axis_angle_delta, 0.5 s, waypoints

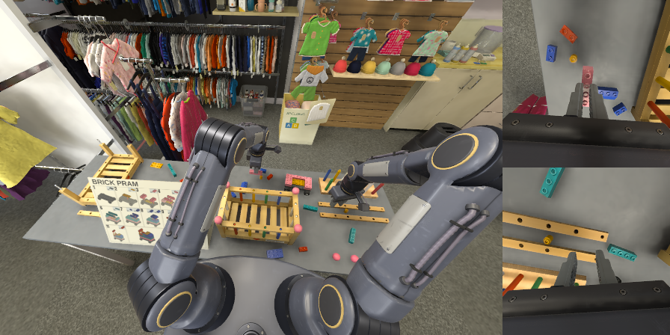R 425 -320 97, 0 0 -100, -29 96 0, 28. L 567 34 109, 0 1 -100, -100 6 0, 9. Base. Camera 49 6 769, 62 6 -78, 10 -100 0

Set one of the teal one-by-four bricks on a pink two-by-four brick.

right position: -9.0 -7.4 -3.2; rotation: 0.00 0.00 -1.00 36.2
left position: -1.5 -16.5 -0.6; rotation: -0.04 0.12 -0.99 2.5; gripper: 0.0
base: 0.0 0.0 0.0
